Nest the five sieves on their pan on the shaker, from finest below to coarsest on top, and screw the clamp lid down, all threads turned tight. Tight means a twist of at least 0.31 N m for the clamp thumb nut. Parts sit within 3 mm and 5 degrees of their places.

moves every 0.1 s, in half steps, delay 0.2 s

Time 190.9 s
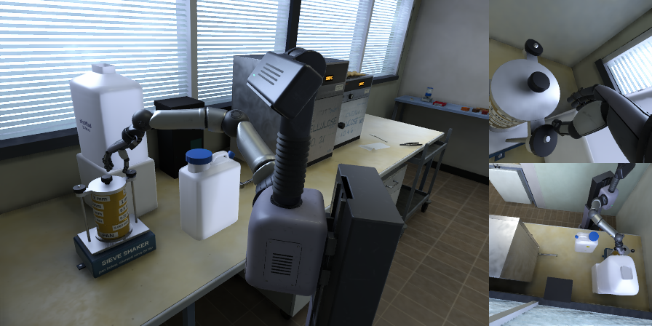C525 R399620491500600500401500511042t517518604i518573605m503572605r489573602e497575492

R531498475t498486500
R520498467t502489499
R505498462t504492500e502498498
R493498464t506496500
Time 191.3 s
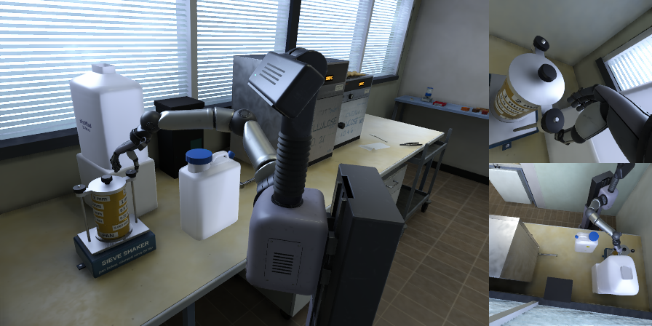C525 R405620490500600501401500510054t505506604i518573605m503572605r489573602e502575494

R479498472t506499500
R469498482t506502501
R465500493t505505501
R464500507t503507501
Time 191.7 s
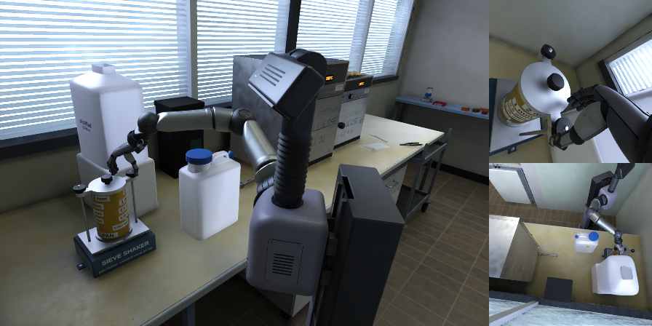C525 R404620485500600501401500510062t510498603i518573605m503572605r489573602e502574493

R472500521t500510500
R480500533t497510500
R495502538t494509500
R509502540t492507500
